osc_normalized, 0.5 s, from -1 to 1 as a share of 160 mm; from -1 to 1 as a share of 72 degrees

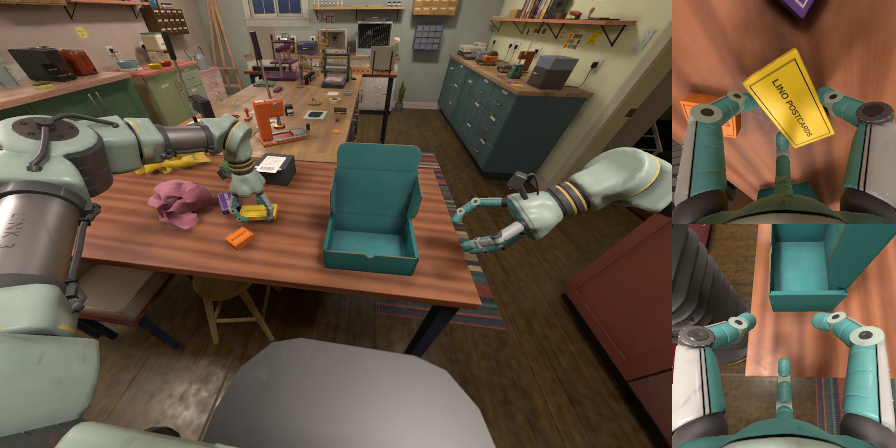R 477 -220 122, -2 74 -67, 87 -31 -38, 71, tips 0 -43 146, 38 22 146, -38 22 147. L 590 325 28, 0 0 -100, 98 21 0, 66, tips 0 48 146, 32 -20 146, -31 -20 146. Base. Camera 109 12 470, 72 11 -68, 14 -99 0

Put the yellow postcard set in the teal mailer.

[-0.005, -0.004, 0.004, 0.000, 0.000, 0.000, -0.01, 0.000, 0.000, 0.000, 0.000, 0.000, 0.000, 0.000, 0.000, 0.000, -0.232, -0.304, 0.523, 0.000, 0.000, 0.272, 0.28, 0.000, 0.000, 0.000, 0.007, 0.003, 0.006, -0.007, 0.003, 0.006, 0.000, 0.000, 0.000]
